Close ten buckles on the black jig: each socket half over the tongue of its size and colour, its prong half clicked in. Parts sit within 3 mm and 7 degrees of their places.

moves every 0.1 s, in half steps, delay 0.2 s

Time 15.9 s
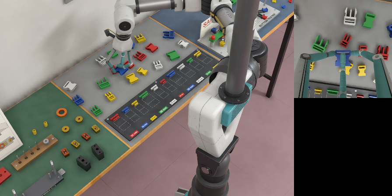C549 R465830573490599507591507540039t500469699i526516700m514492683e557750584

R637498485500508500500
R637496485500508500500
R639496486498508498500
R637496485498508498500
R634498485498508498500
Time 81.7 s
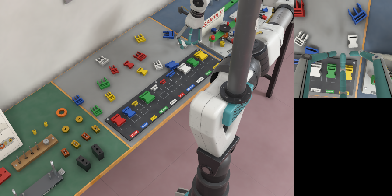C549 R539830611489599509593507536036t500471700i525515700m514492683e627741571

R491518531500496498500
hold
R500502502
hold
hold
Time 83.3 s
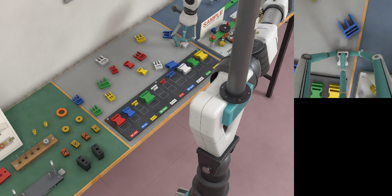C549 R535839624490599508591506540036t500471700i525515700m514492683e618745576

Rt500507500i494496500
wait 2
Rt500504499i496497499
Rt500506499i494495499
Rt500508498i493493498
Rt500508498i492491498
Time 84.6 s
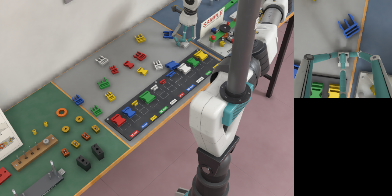C549 R535840624490599508591506540029t500478699i520513700m514492683e618745576

R490446474500504500500
R477442448500506500500
R463454418500506500500
R453472394500506500500
R447486379500506500500
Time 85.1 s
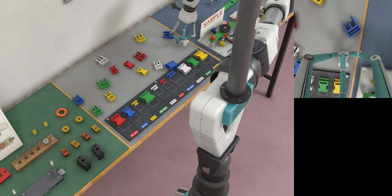C549 R533832620490599508592506538029t500478699i520513700m514492683e619744575

R444494373500506500500
R442496370498506500500e472502514
R442498370498506500500
R444496373498506500500
R444498373500506500500
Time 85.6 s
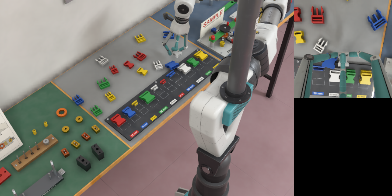C549 R522830596491599509594506534029t500478699i520513700m514492683e617744577

R444498373500506500500
R444498371500506500500
R444498373498506500500
R445498375498506500500
R449502388498506500500
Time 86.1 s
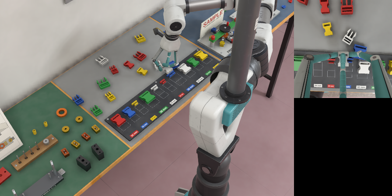C549 R511830571491599509595506530029t500478699i520513700m514492683e605747581

R459508403500506500500e423518513
R471516431500506500500
R482520455
R491516477
R497510490500502502500
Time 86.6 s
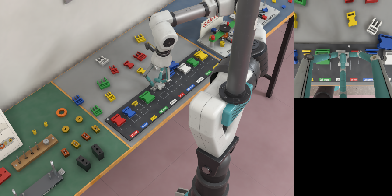C549 R502832551492599509596505526029t500478699i520513700m514492683e587751585

hold
hold
hold
hold
R500502498500500498500
R502506498503498496500
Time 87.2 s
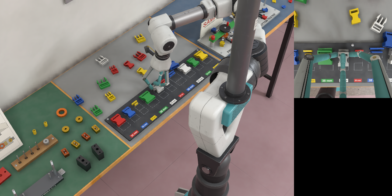C549 R501834550491599509597506525029t500478699i520513700m514492683e585753585

R503510496
R501510496
R501510496
R500510498
R500510498
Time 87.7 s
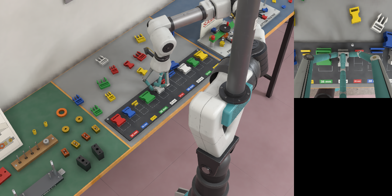C549 R502836550493599510597505526029t500478699i520513700m514492683e584753585

R500510498
hold
hold
hold
Rt500494500i505503500
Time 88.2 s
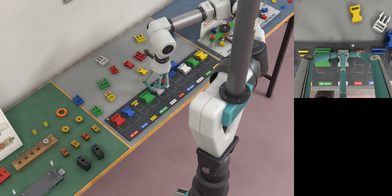C549 R502838550493599510597505526029t500478699i520513700m514492683e584754585

Rt500490500i509505500
Rt500487500i512507500
Rt500495500i505503500
Rt500503500i498498500
Rt500508501i494495500
Rt500506501i495497500
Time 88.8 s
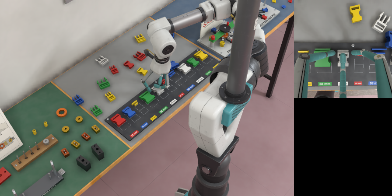C549 R502838550493599510597505526043t500467699i530519700m514492683e584754585

Rt500501500i498499500
hold
Rt500498499
hold
Rt500499500
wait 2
R501482496
R496466501
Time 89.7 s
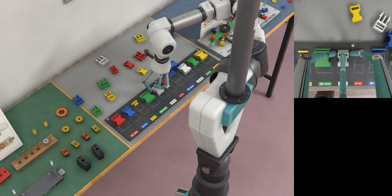C549 R502838550493599510597505526036t500471699i525515700m514492683e584754584

R480454523500498500500
R461454549500494500500
R441466576498492500500
R426480594498492502500
R420492606500492502500e469492504
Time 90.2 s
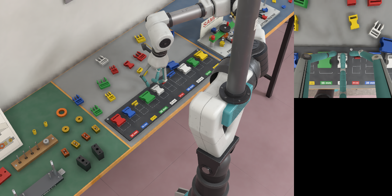C549 R498832554492599510596505527036t500471699i525515700m514492683e584752585

R418496609500492502500
R416496609502492502500
R418498607500492502500
R426504596502492502500
R437510584
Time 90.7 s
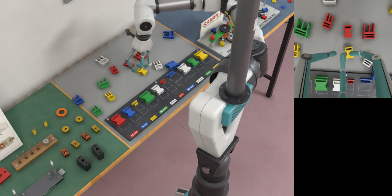C549 R482830576492599508594505533036t500471699i525515700m514492683e576751585

R455516560502494502500
R470520540
R483516520
R493508507502498500500
hold
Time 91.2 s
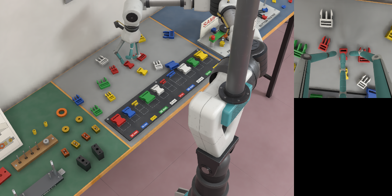C549 R471833590491599507593506536036t500471699i525515700m514492683e567753585

hold
hold
R501506496
R500514498
R502522498
R500522498
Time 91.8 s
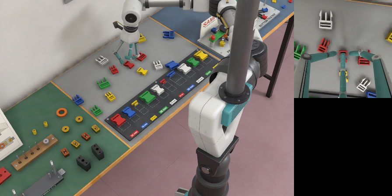C549 R470834591491599508593506537036t500471699i525515700m514492683e566753585

R501518496
R501514496
hold
R500504498
R500500498
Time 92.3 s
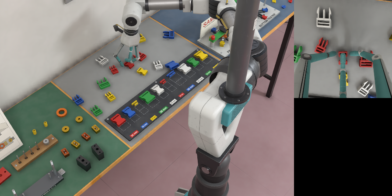C549 R470839591491599508593506537036t500471699i525515700m514492683e565755584

hold
hold
Rt500509500i493495499
hold
Ri494496500
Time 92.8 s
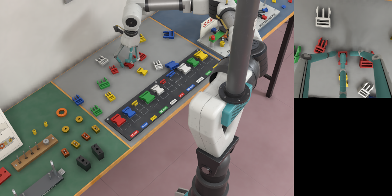C549 R470839591491599508593506537036t500471699i524515700m514492683e565756584

Rt500503500i497498500
Rt500504500i495497500
Rt500506500i494495499
Rt500507500i492493499
Rt500507499i492492498
Rt500507498i491490497
